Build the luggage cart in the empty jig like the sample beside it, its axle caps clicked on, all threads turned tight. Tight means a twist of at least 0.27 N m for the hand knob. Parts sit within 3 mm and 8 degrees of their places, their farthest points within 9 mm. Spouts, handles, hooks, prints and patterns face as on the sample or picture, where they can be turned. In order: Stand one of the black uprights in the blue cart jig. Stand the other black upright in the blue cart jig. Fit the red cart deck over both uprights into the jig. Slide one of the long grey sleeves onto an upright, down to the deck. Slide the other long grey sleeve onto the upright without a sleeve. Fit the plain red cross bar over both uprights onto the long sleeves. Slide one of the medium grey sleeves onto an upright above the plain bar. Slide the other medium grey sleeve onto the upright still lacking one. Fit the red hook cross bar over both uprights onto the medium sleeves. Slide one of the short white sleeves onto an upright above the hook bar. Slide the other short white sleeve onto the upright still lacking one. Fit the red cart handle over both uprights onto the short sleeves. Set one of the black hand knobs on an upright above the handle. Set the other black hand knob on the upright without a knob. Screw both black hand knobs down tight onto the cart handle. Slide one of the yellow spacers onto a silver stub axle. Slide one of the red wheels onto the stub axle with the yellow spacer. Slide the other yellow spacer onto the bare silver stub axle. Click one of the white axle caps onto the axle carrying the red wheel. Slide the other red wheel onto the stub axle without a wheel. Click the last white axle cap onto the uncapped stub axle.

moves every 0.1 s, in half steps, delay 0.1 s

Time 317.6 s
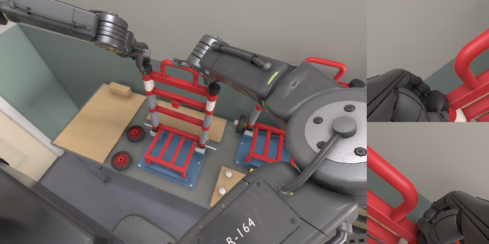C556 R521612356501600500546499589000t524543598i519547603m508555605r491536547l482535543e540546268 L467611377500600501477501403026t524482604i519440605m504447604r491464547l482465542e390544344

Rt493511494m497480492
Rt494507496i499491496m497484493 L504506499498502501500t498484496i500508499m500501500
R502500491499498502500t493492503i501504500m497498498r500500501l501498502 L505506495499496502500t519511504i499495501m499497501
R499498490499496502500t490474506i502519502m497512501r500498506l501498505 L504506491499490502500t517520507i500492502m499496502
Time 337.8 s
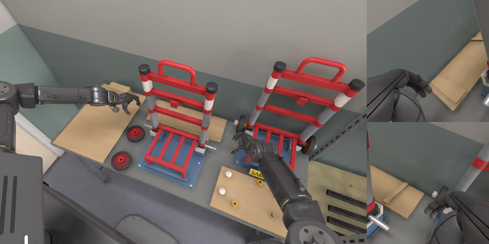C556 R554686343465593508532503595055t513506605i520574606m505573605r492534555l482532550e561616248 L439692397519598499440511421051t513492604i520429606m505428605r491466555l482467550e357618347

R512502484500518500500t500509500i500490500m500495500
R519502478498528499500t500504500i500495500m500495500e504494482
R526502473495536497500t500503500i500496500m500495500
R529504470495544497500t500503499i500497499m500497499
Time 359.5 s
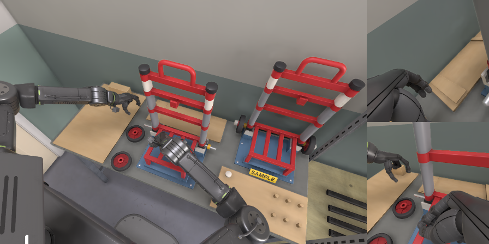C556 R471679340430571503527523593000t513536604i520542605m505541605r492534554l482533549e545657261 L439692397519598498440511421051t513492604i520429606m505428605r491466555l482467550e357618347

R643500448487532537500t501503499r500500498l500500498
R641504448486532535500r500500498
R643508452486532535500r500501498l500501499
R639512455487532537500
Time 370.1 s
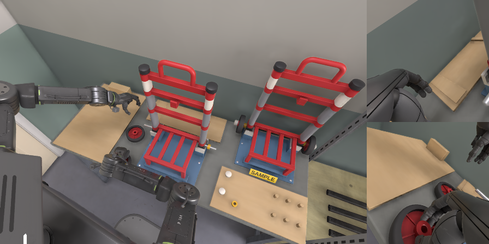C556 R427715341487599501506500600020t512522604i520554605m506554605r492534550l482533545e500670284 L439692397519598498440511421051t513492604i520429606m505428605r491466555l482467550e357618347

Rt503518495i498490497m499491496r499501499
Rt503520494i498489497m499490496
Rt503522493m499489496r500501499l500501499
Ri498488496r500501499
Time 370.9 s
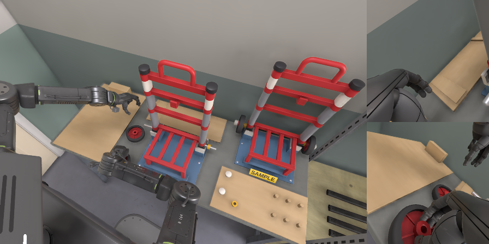C556 R427712341487599501506500600019t512522605i520554606m505553605r492535547l482535543e501669284 L439692397519598499440511421051t513493604i520429606m505428605r491466555l482467550e357618347

R511450501499502504500e516482512
R528438505498504515500e543466515
R546428511498504525500e572452516
R564416514497506536500e594452502
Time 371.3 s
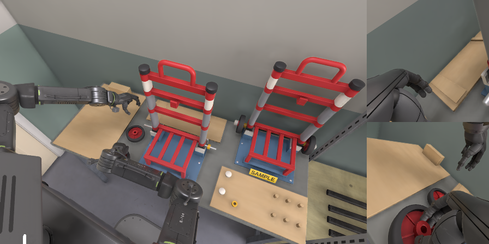C556 R429704341483599500507501600019t512522605i520554606m505553605r492536547l482535542e506665287 L439692397519598498440511421051t513492604i520429606m505428605r491466555l482467550e357618347

R579410516495506543500
R592412513494510547500
R603420508494512547500
R614432499491516546500
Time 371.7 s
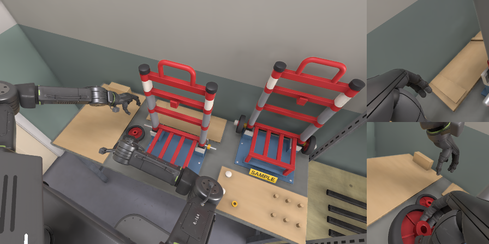C556 R440690344461592499511506599019t512522605i520554606m505553605r492536547l482535542e523660282 L439692397519598498440511421051t513493604i520429606m505428605r491466555l482467550e357618347

R622446491491518546500e600492416
R630458482491522544500e597490404
R636470475491524544500e592490393
R641476469488526542500e586486386
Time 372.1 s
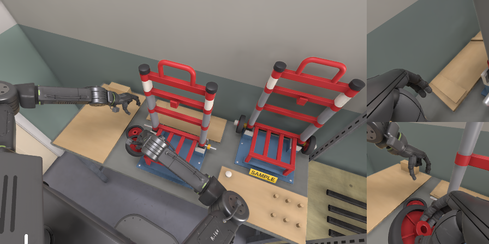C556 R459682343439579500518514597019t512522605i520554606m505553605r492536547l482535542e539659267 L439692397519598498440511421051t513493604i520429606m505428605r491466555l482467550e357618347

R642484465488526540500t504522493e577482383
R643488462487528538500e568476381
R643494460487528538500e558470381
R644498458487528538500
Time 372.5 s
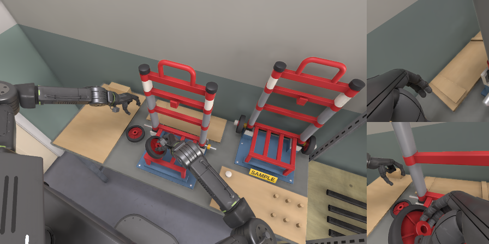C556 R479679339425565505527524593019t513522605i520554606m505553605r492536547l482535542e548657253 L439692397519598498440511421051t513493604i520429606m505428605r491466555l482467550e357618347

R645502460487528537500
R643508462487528537500
R640512465485528539500
R637518470485528539500
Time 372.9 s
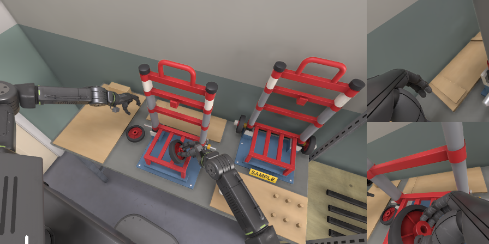C556 R501678333414549513534537586019t513522605i520554606m505553605r492536547l482535542e555652235 L439692397519598499440511421051t513493604i520429606m505428605r491466555l482467550e357618347

R633524477485528539500
R626532485488528540500
R619540496488528540500
R610552508488526540500
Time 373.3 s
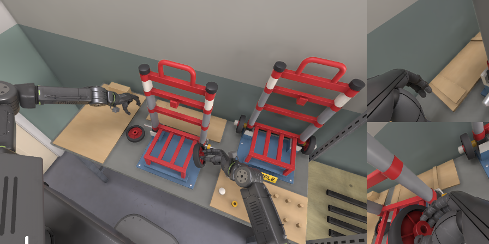C556 R525682330407528525537554576019t513522605i520554606m505553605r492536547l482535542e556651225 L439692397519598499440511421051t513493604i520429606m505428605r491466555l482467550e357618347

R601564521488524540500
R588578535488524542500
R574588547488524542500
R557588551489522538500
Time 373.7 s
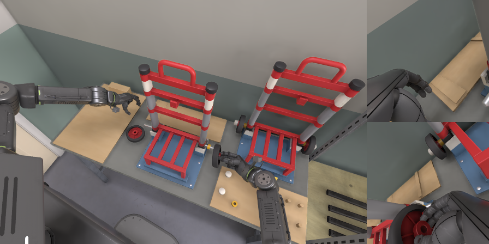C556 R542692334407509537533567567019t513522605i520554606m505553605r492536547l482535542e551659233 L439692397519598499440511421051t513493604i520429606m505428605r491466555l482467550e357618347

R542580551492518531500i497487495
R520562544494514524500
R501544537494510518500
R482526527
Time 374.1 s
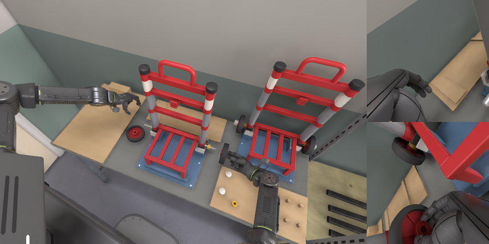C556 R550703341411495545527574562019t513522605i519554605m505553605r492536547l482535542e546664244 L439692397519598499440511421051t513493604i520429606m505428605r491466555l482467550e357618347

R476510519
R480502509
hold
hold
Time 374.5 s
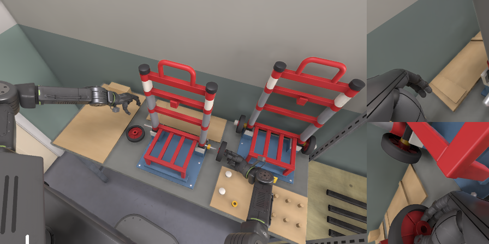C556 R547707345412492547525576560019t513522605i519554605m505553605r492536547l482535542e543666249 L439692397519598499440511421051t513493604i520429606m505428605r491466555l482467550e357618347

hold
R498498499t502522493i499488496
hold
R496496499
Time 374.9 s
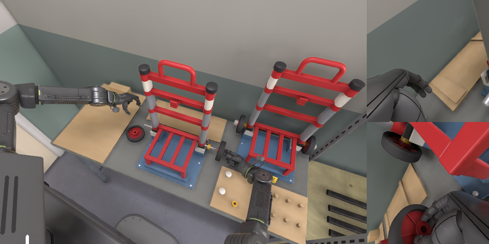C556 R547707345412492547525576559019t513522605i519554605m505553605r492536547l482535542e543666249 L439692397519598499440511421051t513492604i520429606m505428605r491466555l482467550e357618347

R492494502499496496500
R488494503
R485496506499496496500
R483498505
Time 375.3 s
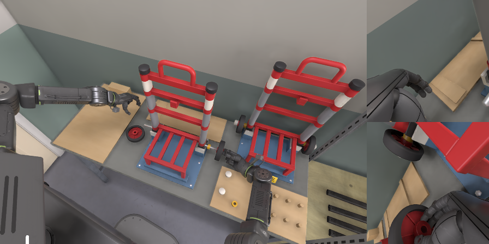C556 R545707346411494546525576559019t513522605i519554605m505553605r492536547l482535542e543666249 L439692397519598499440511421051t513493604i520429606m505428605r491466555l482467550e357618347

R479498506
R477498506
R475498507
R471496510e500500500
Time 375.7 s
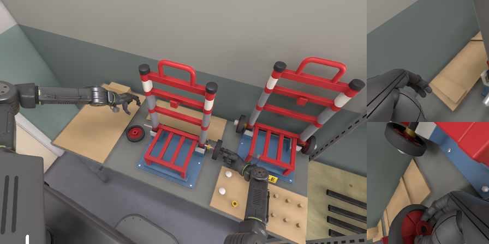C556 R542707347411494545526576559019t513522605i519554605m505553605r492536547l482535542e543666249 L439692397519598499440511421051t513493604i520429606m505428605r491466555l482467550e357618347

R466496511
R466496511
R470498510
R477498506500500500500t501522493i499487496m501490495
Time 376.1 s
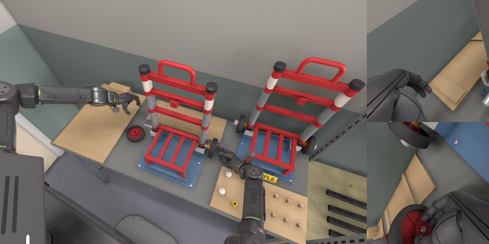C556 R537707349411495545526576559019t513522605i519554605m505553605r492536547l482535542e543666249 L439692397519598499440511421051t513492604i520429606m505428605r491466555l482467550e357618347

hold
hold
hold
hold
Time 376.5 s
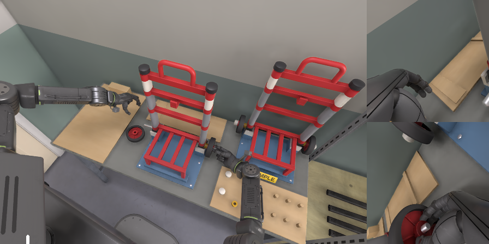C556 R535707350411495545526576559019t511522604i521553605m506554605r492536547l482535542e542667248 L439692397519598499440511421051t513493604i520429606m505428605r491466555l482467550e357618347

R499498498t502511497i498494498m499494498
R501498498t501500500i499500500m500499500
R503498497t500499500i500501500m500501500
R503498495t500499500i500501500m500502500
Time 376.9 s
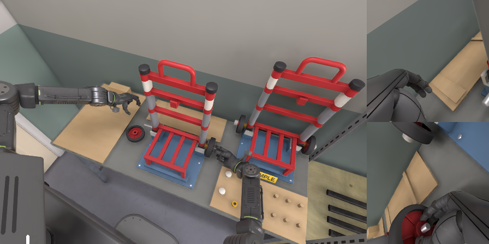C556 R536707350411495545526576559022t511520605i520555606m506555606r492536547l482535542e542667249 L439692397519598499440511421051t513492604i520429606m505428605r491466555l482467550e357618347

Rt500499500i500502500m500502500
Rt500498500i500502500m500503500
Rt501493499i500510499m500509499r500500502l500499503
Rt501494500r500499503
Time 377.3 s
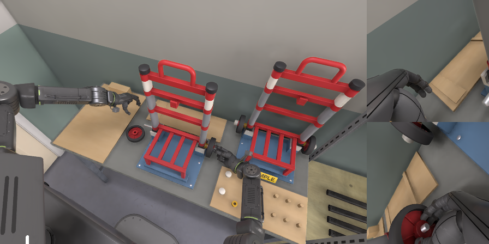C556 R536707349411495545526576559026t511519605i520557606m506558606r492536547l482535542e542667248 L439692397519598499440511421051t513492604i520429606m505428605r491466555l482467550e357618347

Rt501496500m499506500r500498506l500498505
Rt501498500i500502500m499502500l500499502
R505498497499500498500l500500501 L494498502
R516498492t501500500r500500502l500500501 L486498508
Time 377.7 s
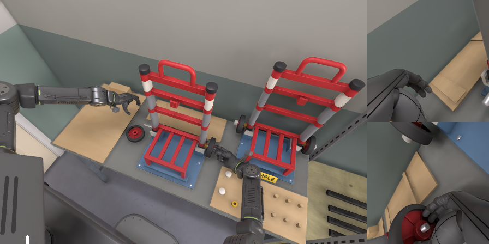C556 R536707349411495545526576559039t512513604i520565605m505565605r492534553l482533547e542667248 L439692397519598499440511421051t513492604i520429606m505428605r491466555l482467550e357618347

R531496486501498496500r500500502l500500502 L470498518501502502500
R546496478501498496500 L452498529499502502500e488496495
R549492475503496489500r500500502l501500502 L431500543495502505500e483504490
R540486473506494484500 L411502554489500507500e483510492
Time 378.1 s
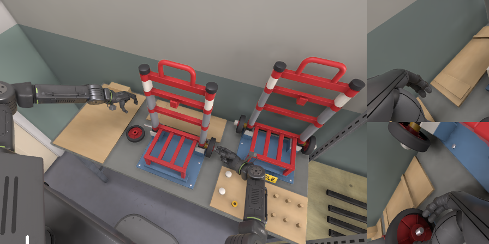C556 R542706347411497545527575560039t512514604i520565605m505565605r492534555l482533549e544665248 L433692401518598498439509421051t513493604i520429606m505428605r491466555l482467550e355617346

R526480474510490475500 L400504561487500507500
R512472476512488468500 L399502564485504504500
R500470477513486462500 L406504560485506498500
R492466479514484459500 L420504550486510493500
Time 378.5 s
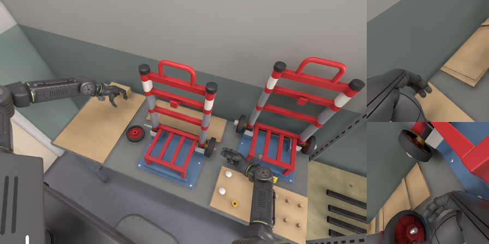C556 R545704343409507540534568565039t512514604i520565605m505565605r492534556l482533550e546664246 L418693410515598490439501421051t513493604i520429606m505428605r491466555l482467550e353619344

R487466481515482457500 L438502539489508490500
R485466481517482456500 L455500526494508491500
R483466482517482456500 L473500515
R483468482517482456500
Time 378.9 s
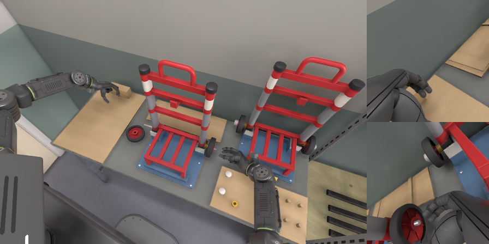C556 R543699340410529532543551575039t513514604i520565605m505565605r492534556l482533550e550659237 L408693417519597483435500424051t513493604i520429606m505428605r491466555l482467550e354625344

R480468480517482456500e521472470 L494500502
R480470480517484456500 L498498499500500500500
R480470480518484458500
R480470480518482458500
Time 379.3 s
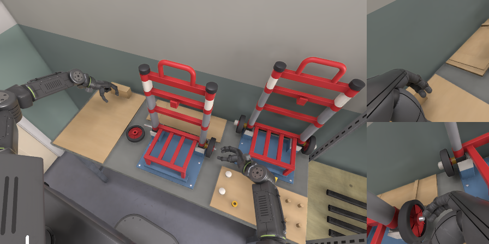C556 R541695337415545528546535582039t513514604i520565605m505565605r492534556l482533550e553656233 L407694417519597483435500424051t513493604i520429606m505428605r491466555l482467550e354626345

R480472480516482459500
R478472481515482457500
R476474481515482457500
R474474480515482457500
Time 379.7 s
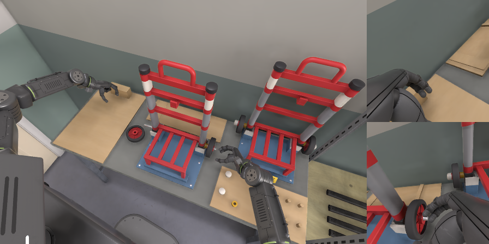C556 R538691334427564525543514589039t513514604i520565605m505565605r492534556l482533550e556651228 L407694417519597483435500424051t513492604i520429606m505428605r491466555l482467550e354626345

R470476481515482457500
R468476480515482457500
R464478481514480457500
R462478481514480457500
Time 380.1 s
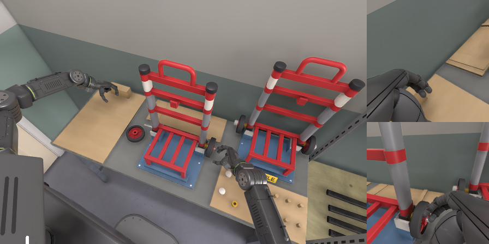C556 R533688331442578524535497594039t513514604i520565605m505565605r492534556l482533550e557647224 L407693417519597483435500424051t513493604i520429606m505428605r491466555l482467550e354626345

R460478482512482458500
R460480482512482460500
R462482483511484464500
R469484483508486469500
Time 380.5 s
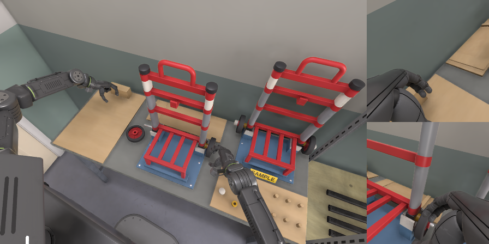C556 R528685329457587525525485596039t513514604i520565605m505565605r492534556l482533550e558646222 L407694417519597483435500424051t513493604i520429606m505428605r491466555l482467550e354626345

R474488486506488476500
R481492491506492482500
R486494493503494489500
hold
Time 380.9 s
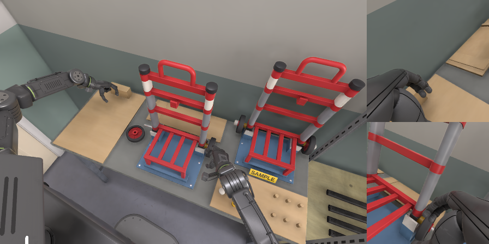C556 R525684327468591526516478596039t513514604i520565605m505565605r492534556l482533550e558646222 L407694417519597483435500424051t513493604i520429606m505428605r491466555l482467550e354626345

hold
R499498498
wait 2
B502496497
B507486489
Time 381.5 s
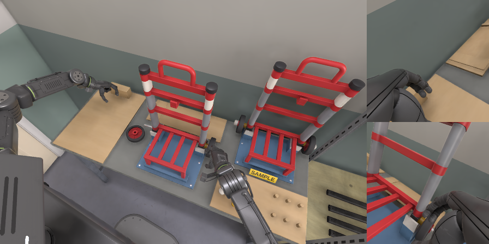C556 R524683327469592526515478596039t513514604i520565605m505565605r492534556l482533550e558646222 L407694417519597483435500424051t513493604i520429606m505428605r491466555l482467550e354626345

B513471478
B518458469
B522450463
B523448461
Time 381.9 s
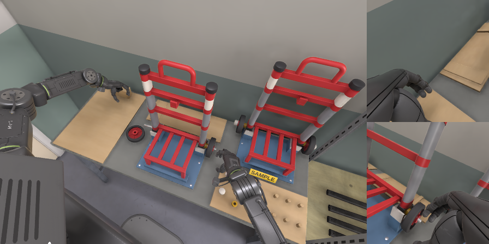C556 R543683320471592528521478595039t513514604i520565605m505565605r492534556l482533550e573646210 L433694418518597482430500429051t513493604i520429606m505428605r491466555l482467550e380626349

B521452464
B516462472
R491494498501500498500 B510477482
hold
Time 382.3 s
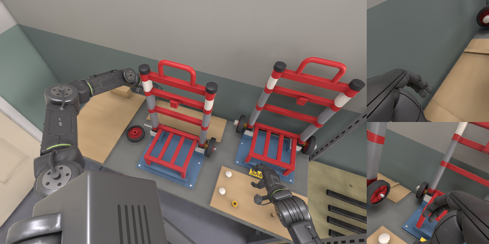C556 R569684308473591530530478593039t513514604i520565605m505565605r492534556l482533550e585646198 L468693415516597480424499435051t513492604i520429606m505428605r491466555l482467550e403626351

hold
hold
hold
hold
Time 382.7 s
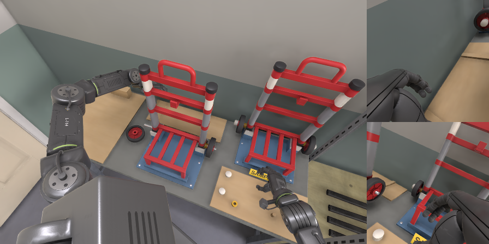C556 R571683306475592531530477593039t513514604i520565605m505565605r492534556l482533550e587646196 L470694415516597480423500436051t513493604i520429606m505428605r491466555l482467550e407626351

hold
hold
L498498499
hold
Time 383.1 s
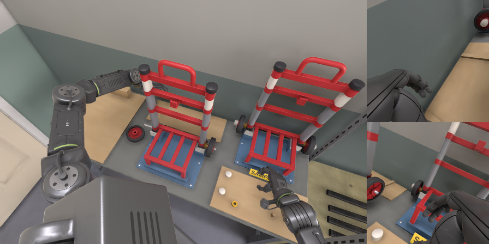C556 R572683306474592531531477592039t513514604i520565605m505565605r492534556l482533550e587646196 L471693414516597480423500436051t513493604i520429606m505428605r491466555l482467550e407626351

hold
R499500498
hold
hold
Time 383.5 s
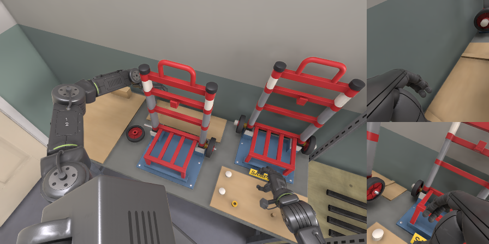C556 R572683306474592531531477592039t513514604i520565605m505565605r492534556l482533550e587646196 L471693414516597480423500436051t513493604i520429606m505428605r491466555l482467550e407626351

L492496486499500498500t500496500i500504500m500504500
L483492474499502496500t500495500m500505500
L468486448500504492500t500495500i500504500m500505500
L453480425499508490500t500496500i500504500m500505500
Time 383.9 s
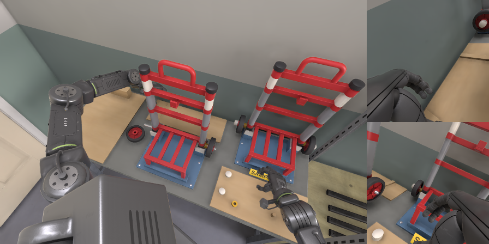C556 R571683306474592531531477593039t513514604i520565605m505565605r492534556l482533550e587646196 L469693411518596480423501436043t513488605i520433606m505433605r491466555l482467550e403625350

L439476402498510486500t500498500i500502500m500501500
L429472386497510482500t500492499i500505499m500503499r500500499l500500499
L424470375495512481500t500499500i500501500m501500500r500500501l500500501
L422470370495512481500t500493499i500504499m500504499r500500499l500500499
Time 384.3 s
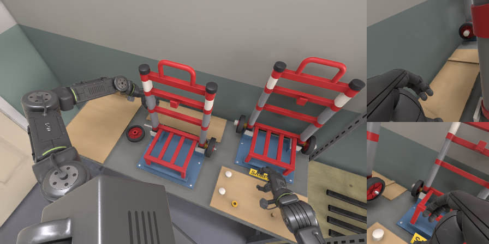C556 R571683306474592531530477593039t513514604i520565605m505565605r492534556l482533550e587646196 L459689395525595478420507440034t513483604i520437605m505436604r491466555l482467550e385622339

L431470365495514481500t500502500i500499500m500501501r500500501l500500501
L445472361497516482500
Re501500502 L473474358500520485500m500499501e436480413
L503478361501524489500
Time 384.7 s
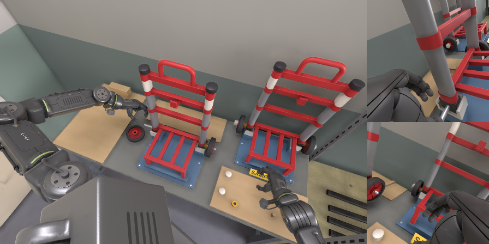C556 R571683306474592531531477592039t513514604i520565605m505565605r492534556l482533550e587646196 L450685376531592476417514446034t513484604i520437605m505437605r491466556l482467550e374619327

L541484365505526495500
L570492374506528498500
L599496387507528504500
L615500402510528506500
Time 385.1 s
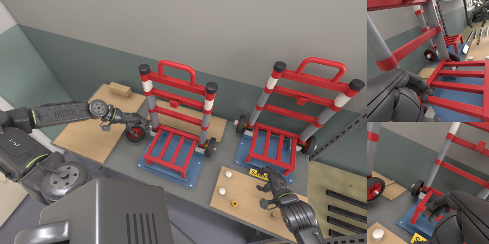C556 R571683306474592531531477592039t513514604i520565605m505565605r492534556l482533550e587646197 L459683354529592475410517460036t513485604i520436605m505437605r491466556l482467551e369616320

L628504414511528510500
L635506423513526509500
L641508430513524511500
L642508434515522510500
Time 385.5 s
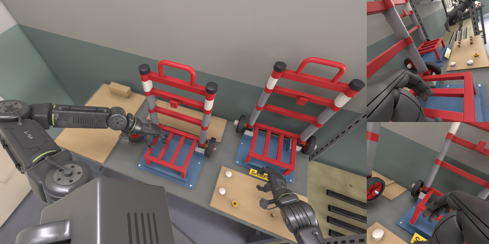C556 R571683306475592531531477592039t513514604i520565605m505565605r492534556l482533550e587646197 L476684342521595476405514473036t513485604i520436605m505437605r491466556l482467551e376619329

L640510436515522510500e636554599
L640514434515522510500
L637518433515520510500
R499498498 L634520429517520510500
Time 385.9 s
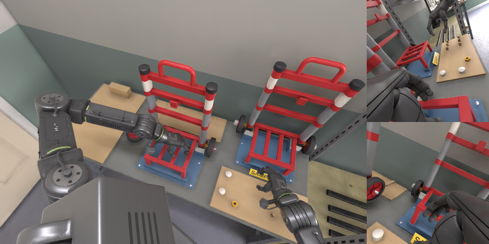C556 R571683306475592531531477592039t513514604i520565605m505565605r492534556l482533550e587646196 L502687331510598482401508488036t513485604i520436605m505437605r491466556l482467551e402630349

L632522426519520508500
L628526421519520508500
L625532415519518508500e676546507
L620538413518516506500e671542490
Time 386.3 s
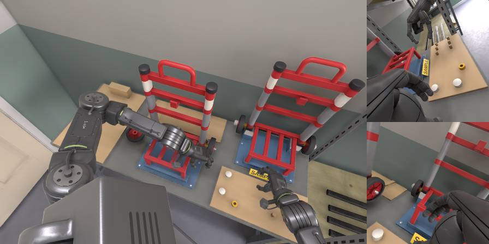C556 R572683306475592531531477592039t513514604i520565605m505565605r492534556l482533550e587646196 L520690321504599490400504499036t513485604i520436605m505437605r491466556l482467551e422637354

L612546408518514504500
L605550404519514501500
L597556404519512501500
L589556406518512499500
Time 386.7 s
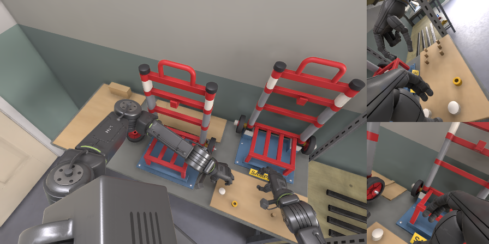C556 R572683306474592531531477592039t513514604i520565605m505565605r492534556l482533550e587646196 L541699304501600501400501508036t513485604i520436605m505437605r491466556l482467551e455646349

L576554418516510500500e606538439
L561548432512508499500e585530445
L541540452508506500500
L527530470
